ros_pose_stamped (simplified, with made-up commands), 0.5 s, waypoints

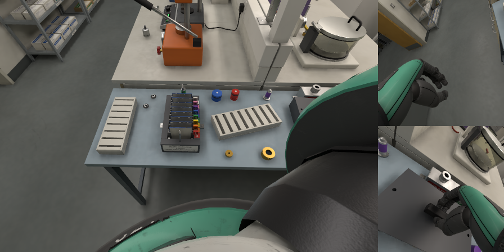R 206 -777 74, 0 3 -100, 82 -57 -1, 12, tips 15 33 123, 23 61 125, 6 61 124, -10 40 58, -22 41 52. L 363 429 278, 1 1 -100, -100 0 -1, 9, tips 14 -35 124, 23 -59 126, 6 -59 125, -10 -41 66, -21 -40 59. Base. Head -29 54. Camera 65 -35 629, 51 -28 -81, -48 -88 0
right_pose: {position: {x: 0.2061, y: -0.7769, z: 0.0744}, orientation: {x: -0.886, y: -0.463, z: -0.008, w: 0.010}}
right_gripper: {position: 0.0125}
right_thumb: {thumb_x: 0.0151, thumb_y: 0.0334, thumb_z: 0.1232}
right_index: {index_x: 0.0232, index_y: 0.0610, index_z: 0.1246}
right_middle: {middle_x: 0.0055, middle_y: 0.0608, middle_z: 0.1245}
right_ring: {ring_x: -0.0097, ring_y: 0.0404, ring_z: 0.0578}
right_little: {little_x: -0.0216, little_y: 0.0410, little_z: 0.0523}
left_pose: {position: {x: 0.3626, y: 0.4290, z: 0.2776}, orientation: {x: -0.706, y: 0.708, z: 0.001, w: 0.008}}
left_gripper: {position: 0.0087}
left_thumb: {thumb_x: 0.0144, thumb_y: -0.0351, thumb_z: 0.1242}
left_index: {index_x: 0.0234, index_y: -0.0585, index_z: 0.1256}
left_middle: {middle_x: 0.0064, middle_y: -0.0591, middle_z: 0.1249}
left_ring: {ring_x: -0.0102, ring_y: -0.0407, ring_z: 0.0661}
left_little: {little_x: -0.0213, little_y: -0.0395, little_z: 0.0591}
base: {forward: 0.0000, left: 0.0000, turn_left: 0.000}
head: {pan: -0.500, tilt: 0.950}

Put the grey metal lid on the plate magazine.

right_pose: {position: {x: 0.2042, y: -0.7782, z: 0.1744}, orientation: {x: -0.886, y: -0.463, z: -0.008, w: 0.010}}
right_gripper: {position: 0.0000}
right_thumb: {thumb_x: 0.0171, thumb_y: 0.0544, thumb_z: 0.1153}
right_index: {index_x: 0.0222, index_y: 0.0510, index_z: 0.1206}
right_middle: {middle_x: 0.0058, middle_y: 0.0509, middle_z: 0.1195}
right_ring: {ring_x: -0.0106, ring_y: 0.0417, ring_z: 0.0560}
right_little: {little_x: -0.0216, little_y: 0.0420, little_z: 0.0513}
left_pose: {position: {x: 0.3626, y: 0.4293, z: 0.2775}, orientation: {x: -0.706, y: 0.708, z: 0.001, w: 0.008}}
left_gripper: {position: 0.0084}
left_middle: {middle_x: 0.0072, middle_y: -0.0591, middle_z: 0.1250}
left_ring: {ring_x: -0.0103, ring_y: -0.0409, ring_z: 0.0657}
left_little: {little_x: -0.0210, little_y: -0.0396, little_z: 0.0591}
